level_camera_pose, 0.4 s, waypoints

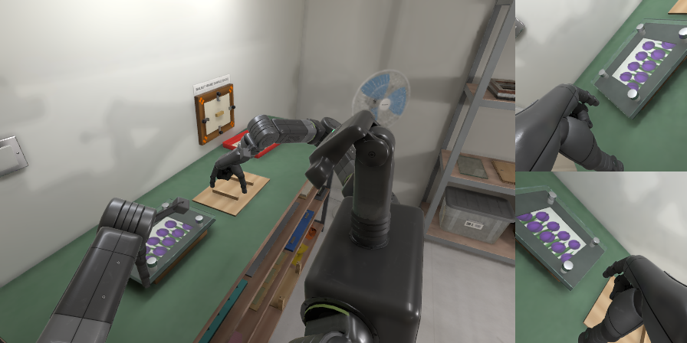R -87 484 737, 0 100 0, -96 -1 27, 63, tips 15 -6 124, 15 101 125, 7 43 74, -10 40 66, -21 39 60. L -260 484 421, 0 100 0, 69 1 -72, 63, tips 15 6 124, 15 -101 125, 7 -43 74, -9 -40 66, -21 -39 59. Base. Camera 652, 1 50 87, 100 -1 0
R478621434500600500404499527063t500500500i500500500m500500500r500500500l500500500 L435621355500600500569501428063t500500500i500500500m500500500r500500500l500500500 B500500500

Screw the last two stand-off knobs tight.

R484617437500600500403500524071t500494499i500505499l500500499 L436617349500600500572500431071t500506499i500495499r500500499
